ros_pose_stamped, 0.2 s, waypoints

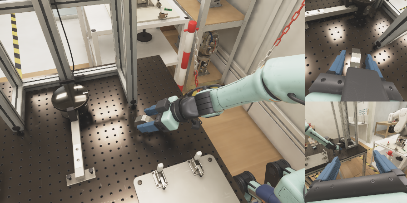R 237 -71 328, 48 86 -17, 88 -46 14, 94. L 288 534 39, 45 60 -66, 80 -60 1, 58. Camera -100 674 596, 61 -25 -75, -33 -94 5
right_pose: {position: {x: 0.2370, y: -0.0709, z: 0.3284}, orientation: {x: -0.630, y: -0.434, z: -0.578, w: 0.285}}
right_gripper: {position: 0.0940}
left_pose: {position: {x: 0.2885, y: 0.5335, z: 0.0388}, orientation: {x: -0.813, y: -0.411, z: -0.369, w: 0.183}}
left_gripper: {position: 0.0582}

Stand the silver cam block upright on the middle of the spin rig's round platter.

right_pose: {position: {x: 0.2369, y: -0.0710, z: 0.3284}, orientation: {x: -0.630, y: -0.434, z: -0.578, w: 0.285}}
left_pose: {position: {x: 0.2885, y: 0.5334, z: 0.0390}, orientation: {x: -0.813, y: -0.411, z: -0.369, w: 0.183}}
left_gripper: {position: 0.0182}
